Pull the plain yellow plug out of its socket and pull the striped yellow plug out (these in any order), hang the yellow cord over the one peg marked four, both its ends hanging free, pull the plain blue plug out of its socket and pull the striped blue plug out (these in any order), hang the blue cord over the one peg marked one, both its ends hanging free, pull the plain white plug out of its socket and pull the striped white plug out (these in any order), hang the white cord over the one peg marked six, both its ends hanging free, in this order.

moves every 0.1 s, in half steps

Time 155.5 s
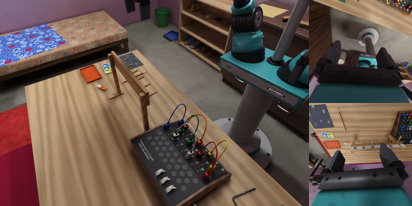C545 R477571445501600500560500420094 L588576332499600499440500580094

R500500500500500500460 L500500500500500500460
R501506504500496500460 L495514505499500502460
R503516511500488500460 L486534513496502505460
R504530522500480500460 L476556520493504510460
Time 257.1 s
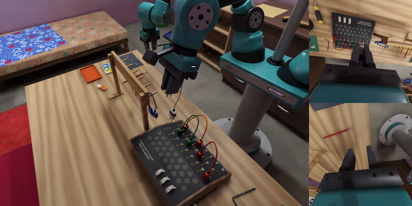C545 R486634489500600500586500550032 L503584346470594483451500587011

hold
hold
hold
hold
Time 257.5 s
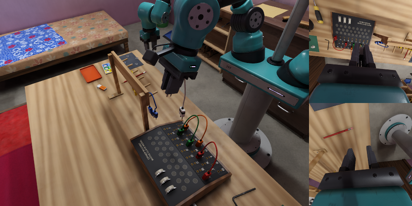C545 R486634489500600500586500550032 L503584346470594483451500587011

hold
hold
hold
hold
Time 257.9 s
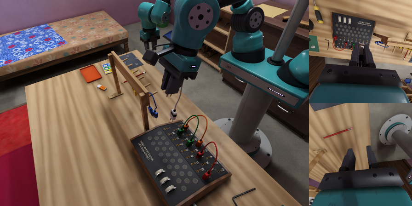C545 R486634489500600500586500550032 L503584346470594483451500587011

hold
hold
hold
hold
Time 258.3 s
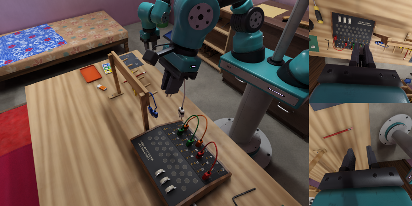C545 R486634489500600500586500550032 L503584346470594483451500587011

hold
hold
hold
hold
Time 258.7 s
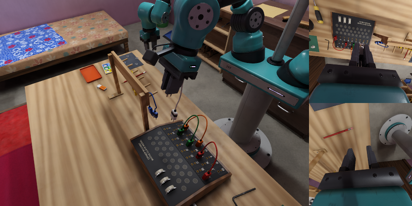C545 R486634489500600500586500550032 L503584346470594483451500587011

hold
hold
hold
L512500522
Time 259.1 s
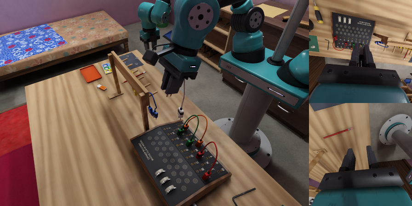C545 R486634489500600500586500550032 L503584346470594483451500587011

L524498548
L533496574501500498500
L540500588503500497500
L546498596
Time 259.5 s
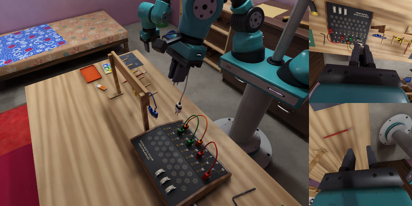C545 R486634490500600500586500550032 L510583360471594483450500587011

L543500597503500497500
L532510599
L519520601
L498536595501500498500
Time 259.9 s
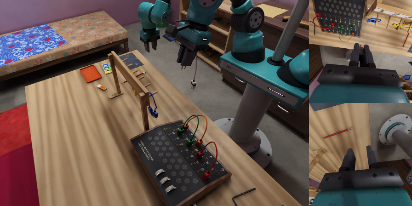C545 R486634489500600500586500550032 L517585379472595484450500587011

L476550587
L462560576
L454562574
L453562572
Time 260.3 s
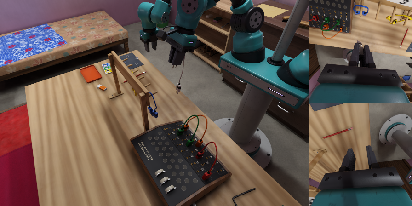C545 R486634489500600500586500550032 L509598400473595484450500587011

L453560570
L453560572
L453564572
L453562572
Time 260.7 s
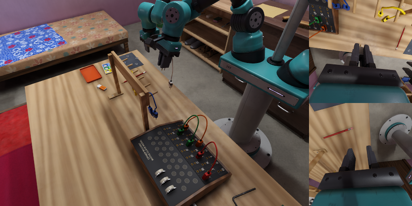C545 R486634489500600500586500550032 L499611415473595484450500587011

L453564572
L458568567
L462576560
L473584544
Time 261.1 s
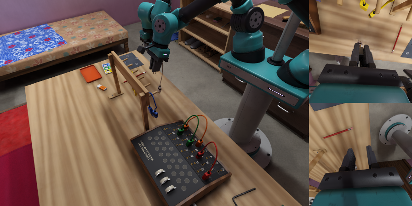C545 R486634489500600500586500550032 L489626430473595484450500587011

L482590528500500500500
L497596503495500496500
L512590480489500495500
L530570454482500491500
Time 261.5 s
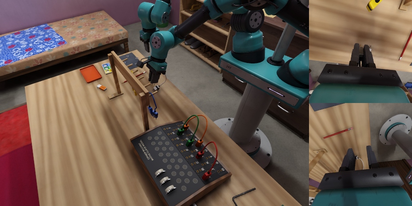C545 R486634489500600500586500550032 L488647431476595480450505587011

L539548434475500487500
L546534424471500484500
L546528424471500484500
L544524425471500484500
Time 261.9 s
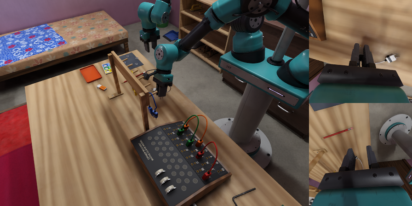C545 R486634489500600500586500550032 L498655416486591462452528583011

L543524429475500485500
L536526439482500489500
L529526450490500493500
L524528459
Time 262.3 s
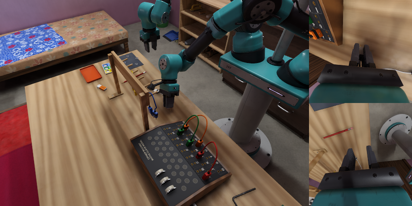C545 R486634489500600500586500550032 L505661403494586449455543578011

L520526466498500499500
L512516480
hold
hold
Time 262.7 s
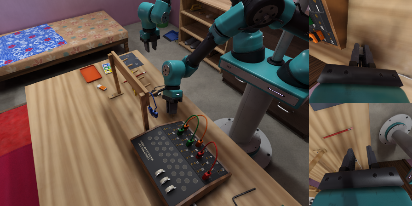C545 R486634489500600500586500550032 L508665398494585448455544578011

hold
L500500500500500500513
hold
hold
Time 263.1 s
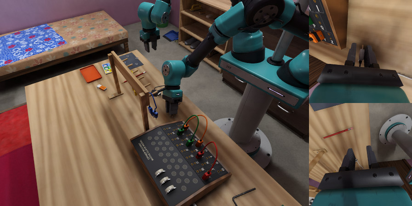C545 R486634489500600500586500550032 L508665398494585448455544578024

hold
L502486509
L502464521
L504438537
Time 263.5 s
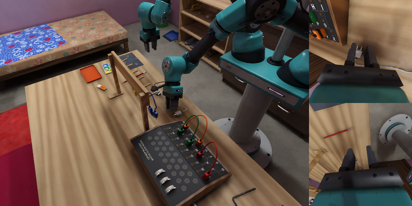C545 R486634490500600500586500550032 L509659401494585448456544578024

L505420547
L508408546502500501500
L513406535507500504500
L522408510516498509500
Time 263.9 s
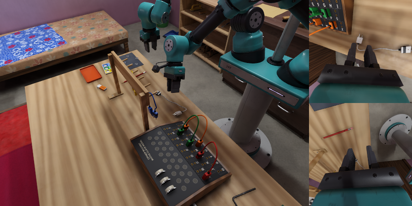C545 R486634490500600500586500550032 L511639410491587452455540580024

L530424475525498513500
L537434448532500517500
L543446435534500518500
L553462432531500517500
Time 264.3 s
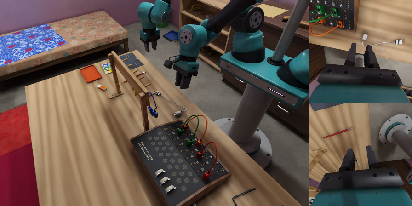C545 R486634490500600500586500550032 L520626398480594473451514586024

L566476429525500515500
L575498434518500509500
L585516435511500505500
L585530441506500502500
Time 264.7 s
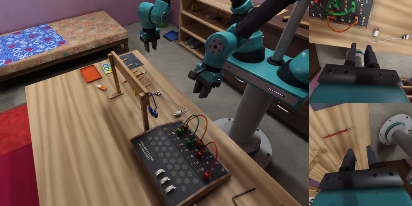C545 R486634489500600500586500550032 L537627384473595484451501587024

L584536445
L573534456
L557526466
L533516480
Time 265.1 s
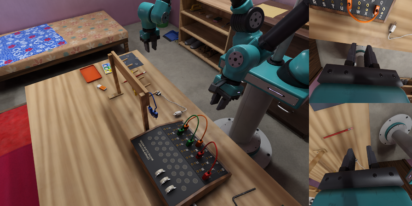C545 R486634490500600500586500550032 L552633375473595485451500587024

L516508488
hold
hold
L500500500
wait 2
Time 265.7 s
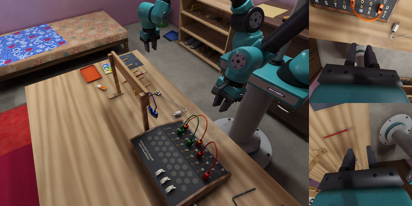C545 R486634489500600500586500550032 L553634374473595485451500587024

R510506480500496500500
R519512455500490500500
R528516431500484500500
R535520419500480500500
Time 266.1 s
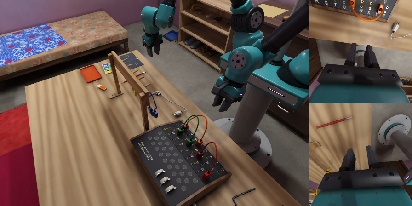C545 R490637478500600500582500558032 L553634374473595485451500587024

R540524409500480500500
R539524407498478499500
R538524409498478499500
R538524409500478500500
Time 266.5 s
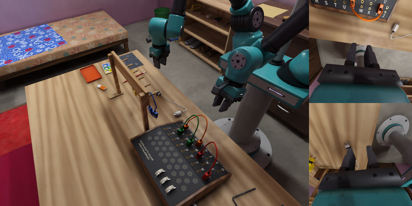C545 R499642458500600500571500570032 L553634374473595485451500587024

R541524408500480500500
R539524407498480499500
R539524407498482499500
R539528407500486500500
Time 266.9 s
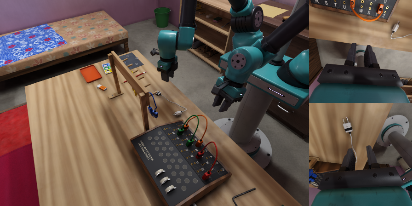C545 R507648438500600500560500580032 L553634374473595485451500587024

R537530413500492500500
R535530419
R529524435
R520520452
